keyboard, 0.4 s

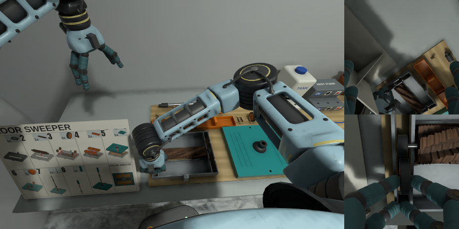R -67 560 180, -1 100 0, 100 1 6, 9, tips 19 -8 131, 19 17 131, -19 4 130, -19 -10 130. L -227 278 385, 0 100 0, 57 0 82, 112, tips 19 66 131, 19 -66 131, -19 -66 131, -19 66 131. Base. Camera 618, 0 79 61, 100 0 0

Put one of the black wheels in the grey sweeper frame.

R> d9 r19 w4 z26 thumb 0 -14 0 index 0 9 0 middle 0 16 2 ring 0 -12 1
